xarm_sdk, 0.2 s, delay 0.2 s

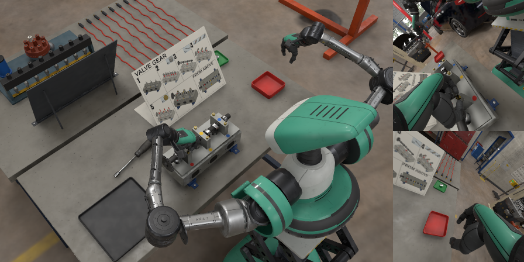R 472 -400 252, -1 0 -100, 97 -26 -1, 22, tips 15 21 124, 16 72 125, 6 44 74, -10 40 66, -21 39 60. L 425 190 155, 0 1 -100, 4 100 1, 8, tips 18 -31 106, 18 -64 108, 6 -44 74, -10 -40 66, -22 -40 59. Base. Camera -257 697 1404, 47 -38 -80, -65 -76 -2
right.set_servo_cartesian([471.6, -400.0, 251.7, -179.7, 0.2, 75.1])
right.set_gripper_position(197)
right.move_thumb(15.2, 20.7, 124.3)
right.move_index(15.7, 72.3, 125.1)
right.move_middle(6.1, 43.7, 74.0)
right.move_ring(-9.6, 39.8, 66.3)
right.move_little(-20.8, 39.0, 59.9)
left.set_servo_cartesian([424.8, 190.3, 154.9, 179.5, 0.2, 177.5])
left.set_gripper_position(68)
left.move_thumb(17.5, -31.0, 106.1)
left.move_index(17.5, -63.7, 108.3)
left.move_middle(6.4, -43.5, 73.9)
left.move_ring(-10.2, -40.2, 66.2)
left.move_little(-21.7, -39.5, 59.5)
base.move(0.0, 0.0, 0.0)

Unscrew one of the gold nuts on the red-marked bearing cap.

right.set_servo_cartesian([471.7, -400.3, 251.4, -179.7, 0.1, 75.1])
right.move_thumb(15.2, 20.8, 124.3)
right.move_index(15.6, 72.5, 125.1)
right.move_ring(-9.7, 39.7, 66.2)
right.move_little(-20.6, 39.1, 60.1)
left.set_servo_cartesian([422.4, 187.1, 154.4, 180.2, -0.2, 127.4])
left.set_gripper_position(24)
left.move_thumb(17.6, -31.1, 106.2)
left.move_index(18.4, -54.7, 107.7)
left.move_middle(6.3, -43.8, 73.9)
left.move_ring(-10.2, -40.2, 66.0)
left.move_little(-21.6, -39.6, 59.3)
base.move(0.1, -0.1, 0.0)
